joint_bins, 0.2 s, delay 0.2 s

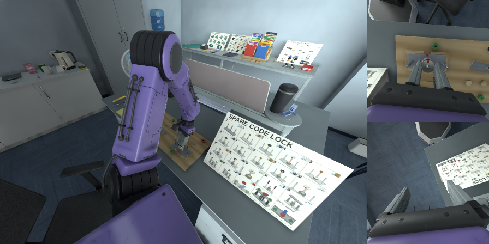R joints 152 27 59 75 12 -136 92, 461 -165 462, 0 0 -100, 0 100 0, 94. L joints 153 17 -28 116 3 -54 -5, 339 445 82, -25 -2 -97, -8 100 0, 31. Torso joints 654. Base. Head 56 42. Camera 97 69 627, 42 62 -67, 83 -56 0

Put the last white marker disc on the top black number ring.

128 128 128 128 128 128 128 255 127 128 128 127 128 128 128 110 128 128 128 128 128 128
